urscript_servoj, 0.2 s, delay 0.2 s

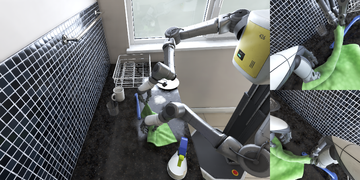R joints 71 31 -90 98 34 -60 88, 666 39 982, -1 5 -100, 97 24 0, 0, tips 17 40 135, 26 54 136, 6 54 137, -11 51 132. L joints 26 38 -47 105 12 -66 55, 640 198 907, 7 -1 -100, -99 8 -7, 26, tips 15 -29 134, 25 -72 136, 7 -71 136, -11 -72 131. Torso joints 861. Camera 650 690 1633, 9 -76 -64, -100 -5 -8
servoj([1.2475, 0.5382, -1.5765, 1.7077, 0.5867, -1.0546, 1.5397]) # right
rq_move(255) # right
set_thumb([0.017, 0.040, 0.135]) # right
set_index([0.026, 0.054, 0.136]) # right
set_middle([0.006, 0.054, 0.137]) # right
set_ring([-0.011, 0.051, 0.132]) # right
servoj([0.4508, 0.6641, -0.8257, 1.8370, 0.2052, -1.1600, 0.9637]) # left
rq_move(191) # left
set_thumb([0.015, -0.029, 0.134]) # left
set_index([0.025, -0.072, 0.136]) # left
set_middle([0.007, -0.071, 0.136]) # left
set_ring([-0.011, -0.072, 0.131]) # left
set_torso([0.861])

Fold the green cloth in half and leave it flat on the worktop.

servoj([1.2477, 0.5377, -1.5765, 1.7069, 0.5874, -1.0545, 1.5394]) # right
set_thumb([0.024, 0.085, 0.109]) # right
set_index([0.018, 0.028, 0.122]) # right
set_middle([0.005, 0.039, 0.128]) # right
set_ring([-0.011, 0.052, 0.131]) # right
servoj([0.5279, 0.7057, -0.7865, 1.8408, 0.3716, -1.2448, 0.9112]) # left
rq_move(177) # left
set_thumb([0.015, -0.026, 0.134]) # left
set_index([0.025, -0.074, 0.135]) # left
set_middle([0.007, -0.075, 0.135]) # left
set_ring([-0.011, -0.076, 0.131]) # left
